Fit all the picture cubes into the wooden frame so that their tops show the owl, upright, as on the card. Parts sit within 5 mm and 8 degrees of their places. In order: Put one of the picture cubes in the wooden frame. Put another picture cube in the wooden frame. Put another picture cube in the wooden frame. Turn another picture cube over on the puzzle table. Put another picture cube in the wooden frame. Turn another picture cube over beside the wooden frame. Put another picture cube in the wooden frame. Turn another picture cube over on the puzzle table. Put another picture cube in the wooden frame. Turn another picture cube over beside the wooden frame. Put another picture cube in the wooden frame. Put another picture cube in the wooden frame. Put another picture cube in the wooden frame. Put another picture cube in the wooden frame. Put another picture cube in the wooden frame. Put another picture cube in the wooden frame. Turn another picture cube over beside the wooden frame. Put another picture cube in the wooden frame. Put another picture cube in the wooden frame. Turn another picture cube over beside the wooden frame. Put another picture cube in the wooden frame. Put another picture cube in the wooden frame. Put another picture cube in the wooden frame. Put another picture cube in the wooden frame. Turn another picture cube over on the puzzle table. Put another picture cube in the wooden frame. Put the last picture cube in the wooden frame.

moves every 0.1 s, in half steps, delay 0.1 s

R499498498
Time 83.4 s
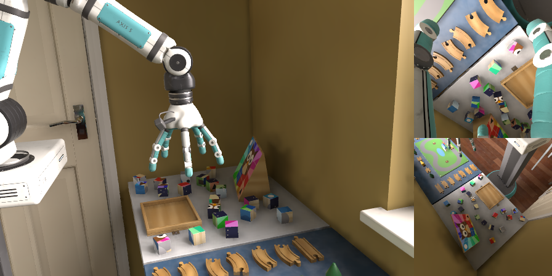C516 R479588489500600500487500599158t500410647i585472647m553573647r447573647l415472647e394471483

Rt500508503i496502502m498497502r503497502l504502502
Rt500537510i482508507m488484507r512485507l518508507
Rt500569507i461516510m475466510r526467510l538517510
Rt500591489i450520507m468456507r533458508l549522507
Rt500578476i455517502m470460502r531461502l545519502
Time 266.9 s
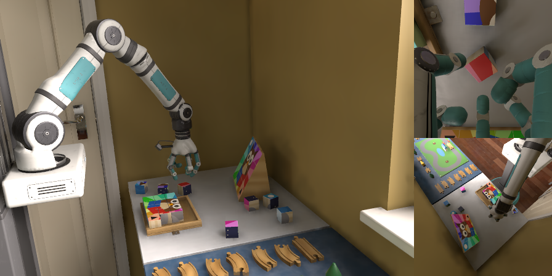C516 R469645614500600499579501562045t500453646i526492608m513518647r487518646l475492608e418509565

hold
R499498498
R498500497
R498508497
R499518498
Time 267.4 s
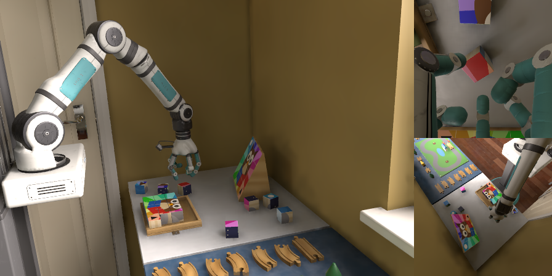C516 R469645614500600500579500562045t500453646i526492608m513518647r487518646l475492608e418509565

R499530498
R498538497
R498534497
R498524497
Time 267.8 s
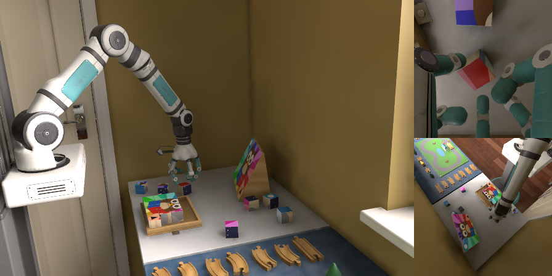C516 R469652614500600500579500561045t500453646i526492608m513518647r487518646l475492608e421513568

R498512497
hold
hold
hold
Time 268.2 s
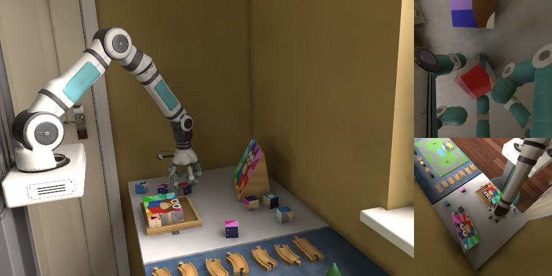C516 R468655614500600500579500561045t500453646i526492608m513518647r487518646l475492608e421514568

Rt500513501
hold
Rt500514500
hold
Rt500510498
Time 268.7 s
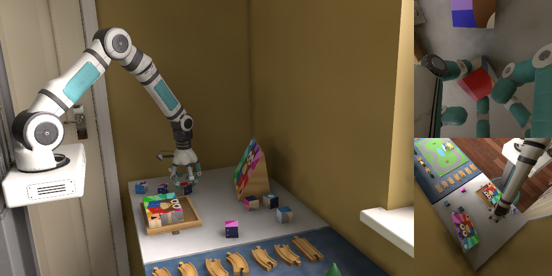C516 R468655614500600500579500561037t500465648i526492608m513519647r487519647l475492608e421514568

Rt500513497r500499500
Rt500514495m500497500r500497500
Rt500514494m500494499r500495500
Rm500491498r500491498
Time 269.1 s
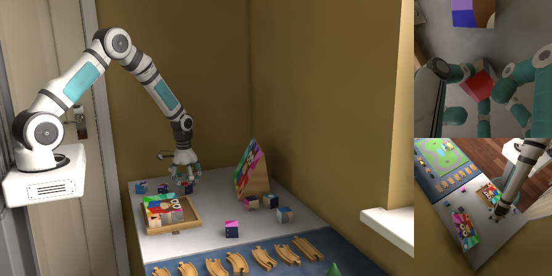C516 R468655614500600500579500561038t500470647i526492608m513522648r487522648l475492608e421514568

Rt500512494m499487496r501488496
hold
hold
R499482498
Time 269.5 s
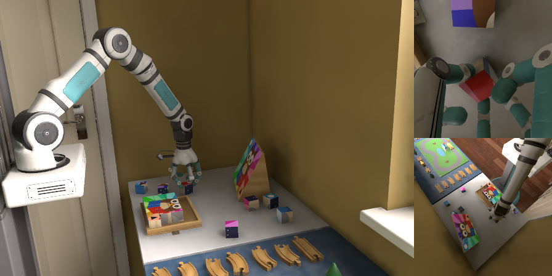C516 R468655614500600500579500561037t500469647i526492608m513520648r487520648l475492608e421514568

R499458496
R498424489
R495404474502494499500
R489420440504480499500
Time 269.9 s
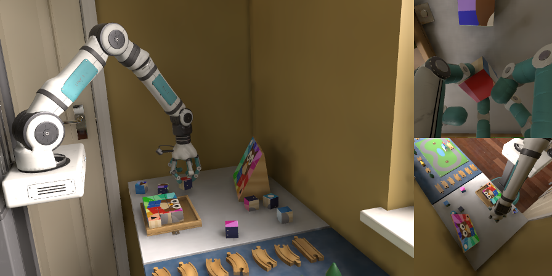C516 R468644613500600500579500562037t500469647i526492608m513520648r487520648l475492608e416505562

R484452406508464502500
R481476395511454502500
R483486401510450501500
R483492408509450499500
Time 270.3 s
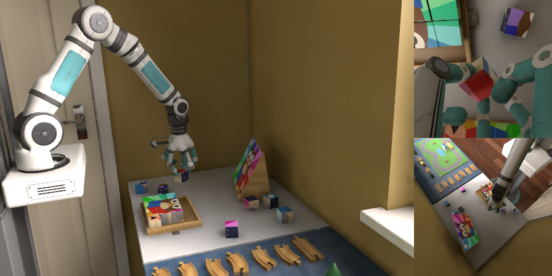C516 R465635594499600507559495580037t500469647i526492608m513520648r487520648l475492608e411495548

R485494412511452498500
R485496412511454498500
R485498414509454496500
R484500417511454495500
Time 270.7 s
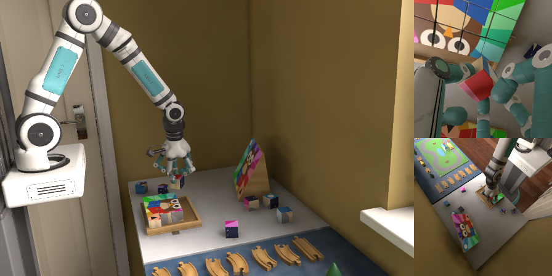C516 R462634576496599514528488595037t500469647i526492608m513520648r487520648l475492608e408491538

R484500417511456495500
R486502416510456493500
R485504414510456493500
R484508410510460493500
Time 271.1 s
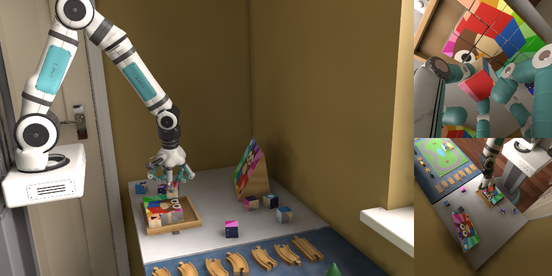C516 R460634559495598521496479598037t500469647i526492608m513520648r487520648l475492608e407489529

R485510407508466495500
R487510425505478497500
R489510450502490499500
R494506476
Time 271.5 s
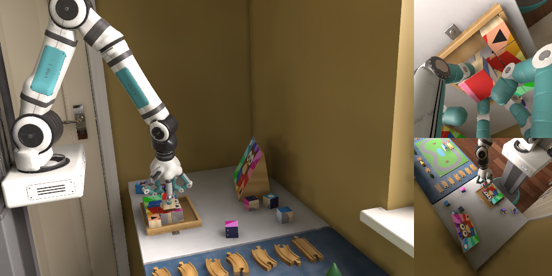C516 R457637542493596526476473593037t500469647i526492608m513520648r487520648l475492608e408489523

R497502492499498498500
hold
hold
R500506493503500501500
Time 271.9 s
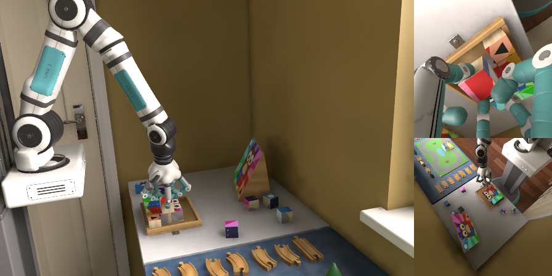C516 R457637540493597525475474593036t500469647i526492608m513520648r487520648l475492608e408489522

R501516487507502503500
R500532486508502504500
R500542488507500503500
R498534494506500501500
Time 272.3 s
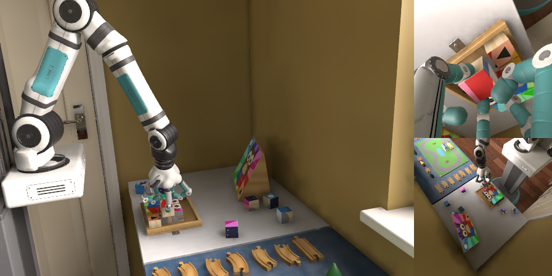C516 R457642538492595529476470592037t500469647i526492608m513520648r487520648l475492608e416493520

R497520502
R494510506
R492504510
R492502510
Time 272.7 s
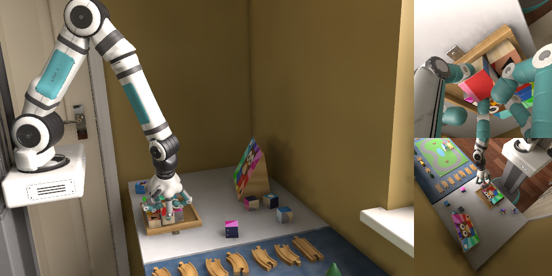C516 R456647539491595531476468592036t500469647i526492608m513520648r487520648l475492608e419495520

R492504510
R494510506
R497514502
R497514499
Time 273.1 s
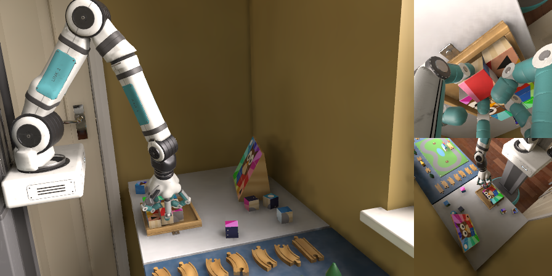C516 R455649541491595531476468592036t500469647i526492608m513520648r487520648l475492608e421496521

R499508498
R499504498
hold
hold
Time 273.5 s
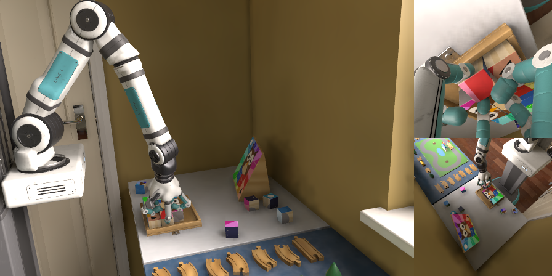C516 R455651541491595531476468592036t500469647i526492608m513520648r487520648l475492608e422497521

hold
Rt500487499m505504499r495504499
Rt500490498
Rt500491497m505504499r494503499
Rt500487499m502503499r498502500
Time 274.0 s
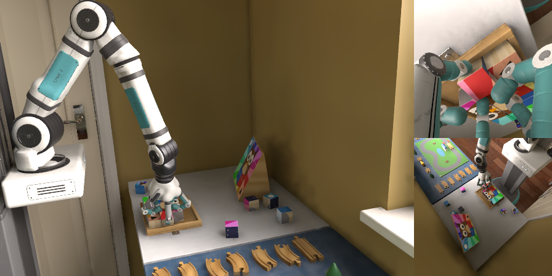C516 R455651541491595531476468592047t500460645i526492608m517522647r483522647l475492608e422497521

Rt500492501m499500500r501500500
Rt500496502m498499500r503499500
hold
hold
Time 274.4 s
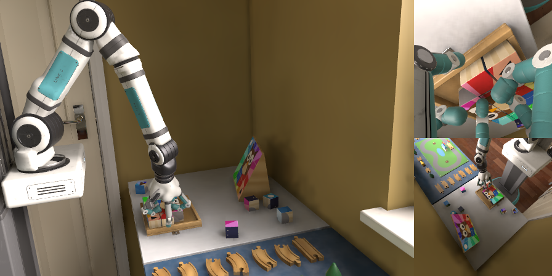C516 R455651541491595531476468592053t500452646i526492608m517523646r483522647l475492608e422497521

Rm499499500
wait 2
R498498501
R498496504
R496492508
R495484510
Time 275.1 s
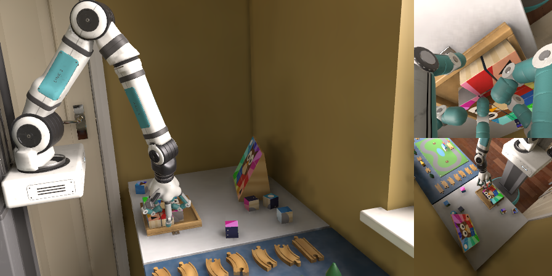C516 R455650542491595531476468592051t500453646i526492608m516521646r484522646l475492608e421497522

R502460511500504500500
R517438511499512503500
R543446515496536505500
R567470518492562510500
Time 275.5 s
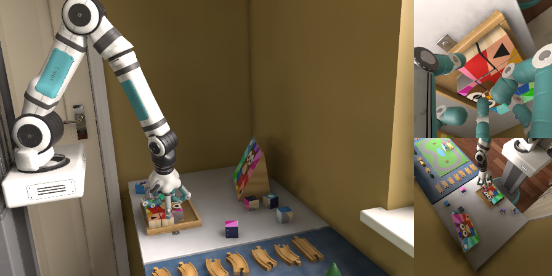C516 R458641544493595531483468593051t500453646i526492608m516521646r484522646l475492608e414492523

R571488521493578512500
R564492518495586510500
R559494517498588511500
R556496516499588510500
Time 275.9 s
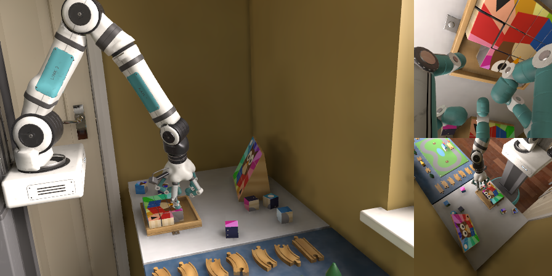C516 R472639549502596527539474588051t500453646i526492608m516521646r484522646l475492608e416493526

R556498516501586509500
R556498516503586508500
R556498516504586507500
R554498517506586506500
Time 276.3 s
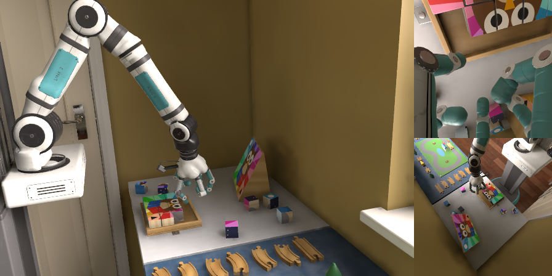C516 R485638552511596524585478547051t500453646i526492608m516521646r484522646l475492608e419496529

R553500515510584505500
R553500515512584504500
R554502513514582503500
R555502514516580502500
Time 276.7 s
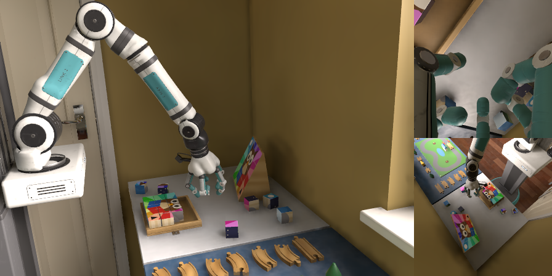C516 R497639556521596520597481488051t500453646i526492608m516521646r484522646l475492608e423499531

R550502515517578503500
R549502516518578502500
R549504513519574500500
R552506514521572499500
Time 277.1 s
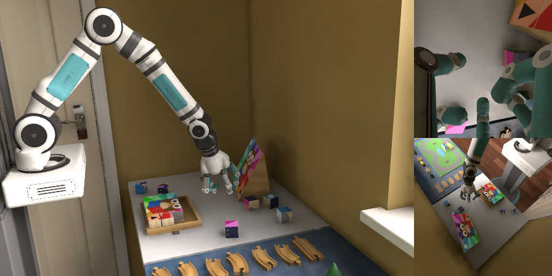C516 R508640560530594517575488435051t500453646i526492608m516521646r484522646l475492608e427502534

R556510516521566499500
R560512518519556500500
R552516514512538500500
R537520509506520498500
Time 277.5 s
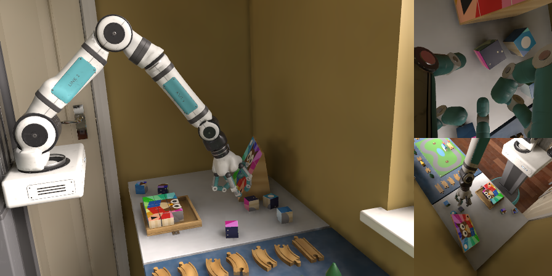C516 R521642563537592515540499408051t500453646i526492608m516521646r484522646l475492608e434509537

R517514503
R504504499502502499500
hold
hold
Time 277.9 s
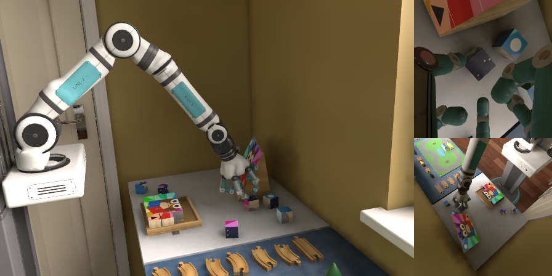C516 R524645564538591514534500406051t500453646i526492608m516521646r484522646l475492608e436511538

R502508499
R507522503
R513536506
R517542508500498500500
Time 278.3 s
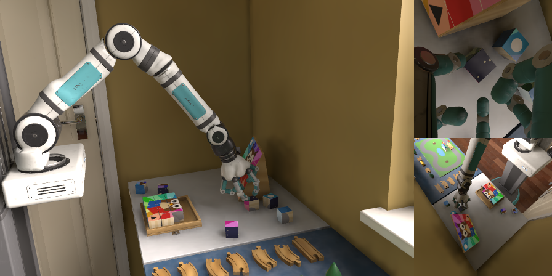C516 R526648565538591514534500406051t500453646i526492608m516521646r484522646l475492608e438515539

R513538506
R509528503
R506512501
hold
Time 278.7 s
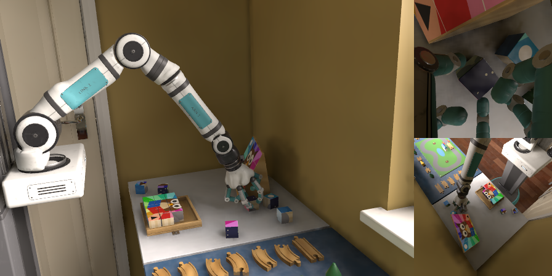C516 R529656566538592514535500406051t500453646i526492608m516521646r484522646l475492608e442520540

R499498498
hold
Rt500509500m497497500r503496500
Rt500513501
Rt500513501m498497500r502497500
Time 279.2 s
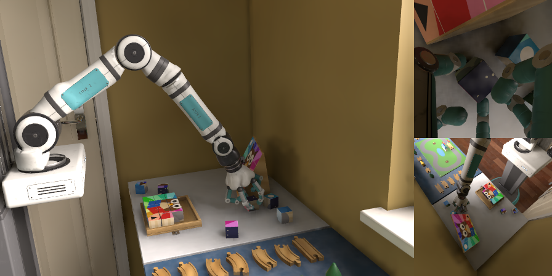C516 R529656566538591514535500406043t500460647i526492608m514520647r486519647l475492608e442520540

Rt500510500
Rt500507499
Rt500509498m500498500
Rt500511497m499497500r501497500
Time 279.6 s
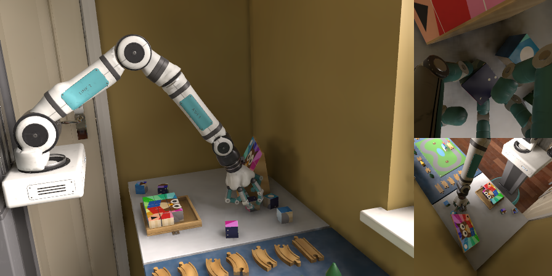C516 R529656566538591514535500406038t500467647i526492608m513519647r487520647l475492608e442520540

Rt500513496m499496499r501496499
Rt500513495m498493498r501493498
Rt500513495m498491497r501490497
Rt500512494m498488495r501488495
hold
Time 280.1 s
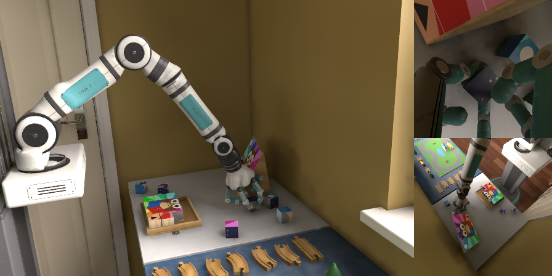C516 R529656566538591514535500406037t500469647i526492608m513520648r487521648l475492608e442520540

hold
R499480498
R498456497
R489422490500500500500
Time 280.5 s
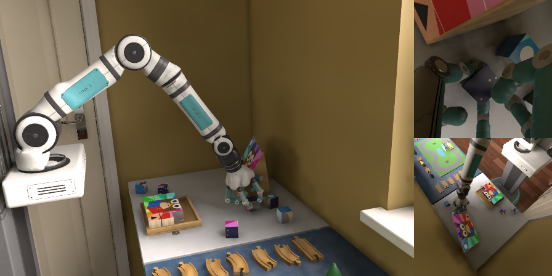C516 R529654566538591514535500406036t500468647i526492608m513519647r487519647l475492608e441517540

R475404480498500504500
R445420457488498515500
R418454434480494528500
R405478421472492542500
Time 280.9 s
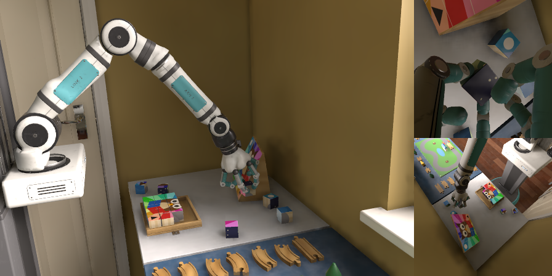C516 R520638560531594509537497407036t500468647i526492608m513519647r487519647l475492608e430505536

R401486419468490550500
R399492418466488554500
R399496418465488556500
R399500418466490558500
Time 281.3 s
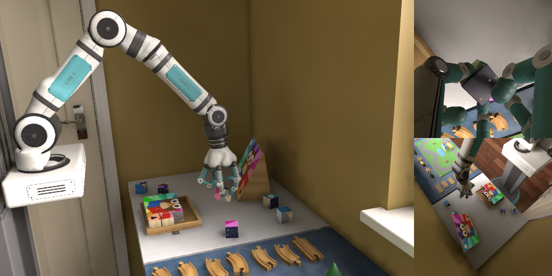C516 R499635542498599488546490412036t500468647i526492608m513519647r487519647l475492608e428503534

R399504418469490559500
R399508418469490559500
R400514420471490557500
R401524422476492551500
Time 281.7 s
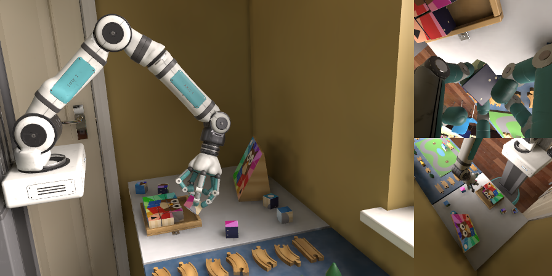C516 R477636525461585465556492418036t500468647i526492608m513519647r487519647l475492608e434509533

R409538426481496541500
R436566449488498525500
R469586475495498510500
R490572492
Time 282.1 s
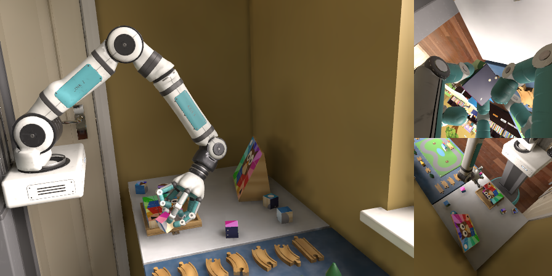C516 R461646512443569454560497420036t500468647i526492608m513519647r487519647l475492608e444519532

R496546498
R497522499500500500500
R497512499
R500504500
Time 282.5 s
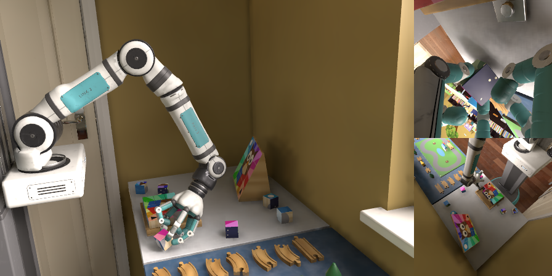C516 R460656511443568454561497420036t500468647i526492608m513519647r487519647l475492608e447524532

hold
hold
hold
Rt500487499m502503500r498503500
Rt500490498m503505500r497505500
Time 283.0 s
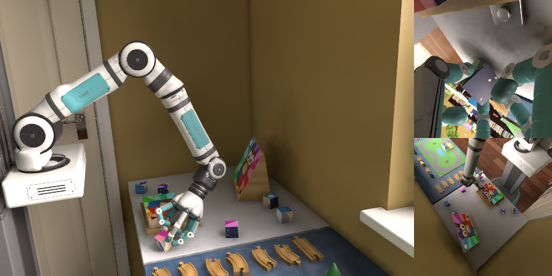C516 R460656511443568454561497420036t500468647i526492608m513519647r487519647l475492608e447524532

Rt500491497m504506500r496506500
Rt500487499m502503500r498503500
Rt500492501m500499500r500499500
Rt500496502
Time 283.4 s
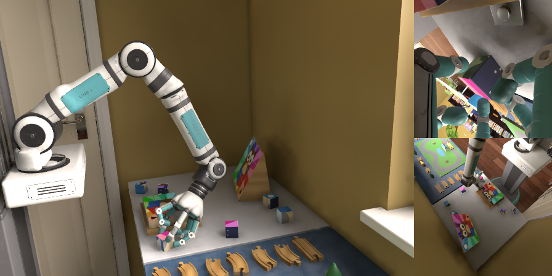C516 R460656511443568454561497420053t500453645i526492608m516523647r484523647l475492608e447524532

Rt500502502
hold
hold
R508484504
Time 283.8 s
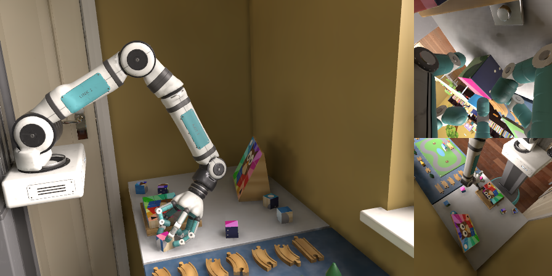C516 R460656511443568454561497420051t500453647i526492608m516521647r484522647l475492608e447524532

R518470510504496499500
R515468509524480501500
R504472502546460501500
R499478498558446498500
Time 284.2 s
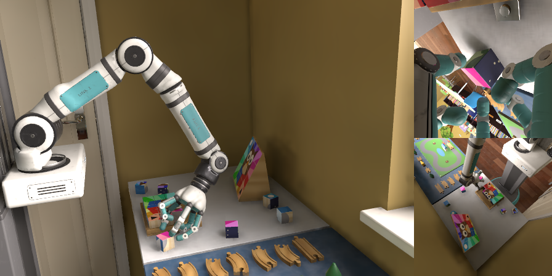C516 R463651513447573457568506427051t500453647i526492608m516521647r484521647l475492608e442517531

R494482499562438496500
R493486497558434493500
R493488497554430491500
R492488498547430488500
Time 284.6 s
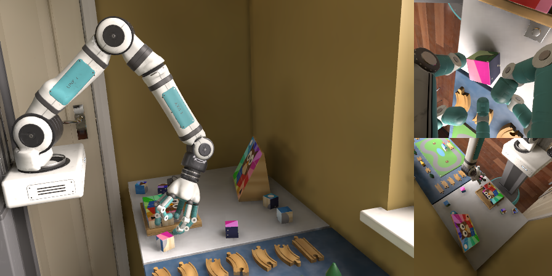C516 R463648513466590472593526473051t500453647i526492608m516521647r484521647l475492608e430503525

R493488497542432484500
R493490497537436483500
R493490497530440483500
R494490499524444482500
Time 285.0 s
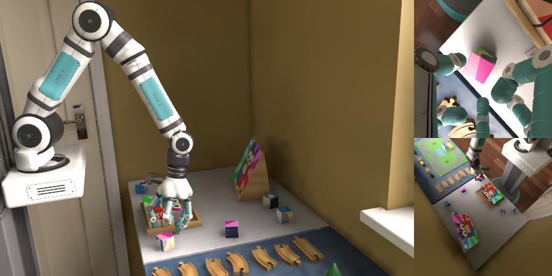C516 R462647514486598489595516526051t500453647i526492608m516521647r484521647l475492608e420496520

R494490499520450482500
R494492499513464487500
R494494499507478493500
R497496499504490495500
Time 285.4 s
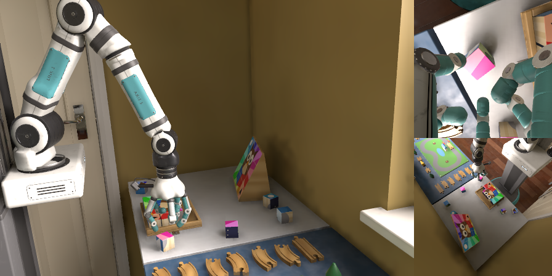C516 R462645514499600499583501555051t500453647i526492608m516521647r484521647l475492608e414492518

hold
R499498498500500500500
hold
hold
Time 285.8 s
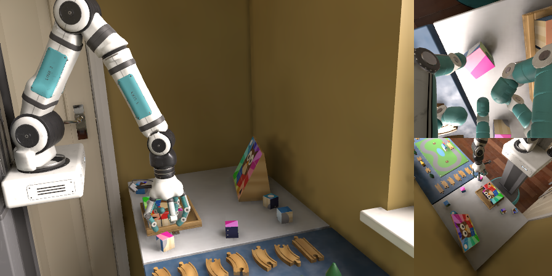C516 R462645514500600500582500558051t500453647i526492608m516521647r484521647l475492608e414492518

R496508501500498500500
R491520501501496502500
R490534499501496502500
R492540498500496500500
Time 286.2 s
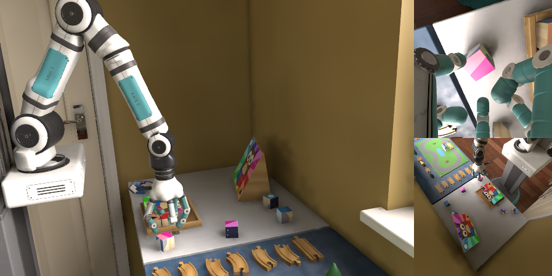C516 R461648514500600500581500559051t500453647i526492608m516521647r484521647l475492608e417494517

R494536499
R494524499
R496512498
hold
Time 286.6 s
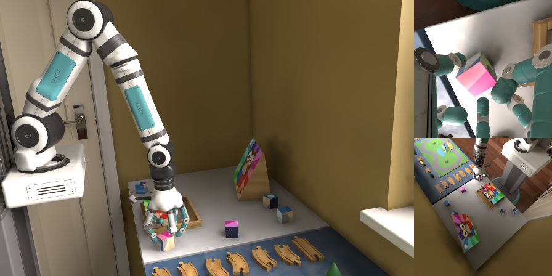C516 R460655514500600500580500560051t500453647i526492608m516521647r484521647l475492608e422497517

hold
hold
Rt500514500m497497500r502497500
hold
Rt500514500m498497500r502497500
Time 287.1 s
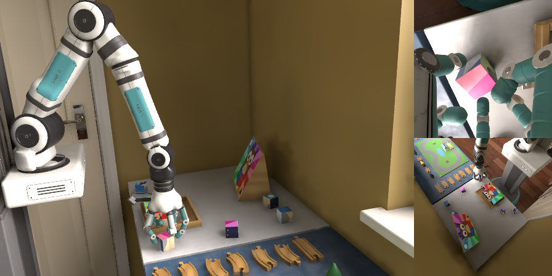C516 R460655514500600500580500560044t500460647i526492608m515520647r485520647l475492608e422497517

hold
Rt500507499r501498500
Rt500509497m499497499r502497499
Rt500511496m498495498r503495499
